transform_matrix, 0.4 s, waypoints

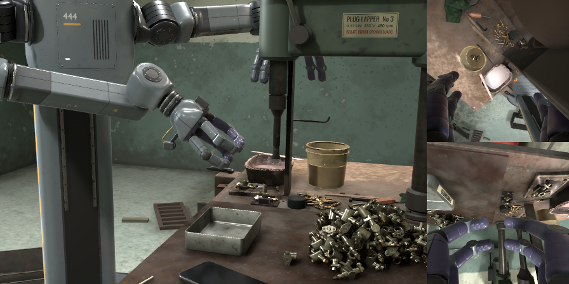R 590 218 119, 48 64 -61, -79 61 1, 26, tips 22 -25 156, 22 21 156, -22 21 156, -22 -21 156. L 499 419 292, 0 0 -100, 0 -100 0, 151, tips 22 88 176, 22 -88 176, -22 -88 176, -22 88 176. Camera 1555 -339 368, -87 45 -19, 46 89 1
right matrix: -0.373 -0.794 0.480 0.590 -0.477 0.608 0.635 0.218 -0.796 0.008 -0.605 0.119; gripper: 0.026; thumb: 0.022 -0.025 0.156; index: 0.022 0.021 0.156; middle: -0.022 0.021 0.156; ring: -0.022 -0.021 0.156
left matrix: 1.000 0.001 -0.001 0.499 0.001 -1.000 -0.001 0.419 -0.001 0.001 -1.000 0.292; gripper: 0.151; thumb: 0.022 0.088 0.176; index: 0.022 -0.088 0.176; middle: -0.022 -0.088 0.176; ring: -0.022 0.088 0.176

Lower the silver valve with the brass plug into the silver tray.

right matrix: -0.360 -0.795 0.488 0.588 -0.468 0.606 0.643 0.265 -0.807 0.003 -0.590 0.081; gripper: 0.019; thumb: 0.022 -0.021 0.154; index: 0.022 0.016 0.154; middle: -0.022 0.016 0.154; ring: -0.022 -0.016 0.154
left matrix: 1.000 0.000 -0.001 0.498 0.000 -1.000 -0.001 0.419 -0.001 0.001 -1.000 0.292
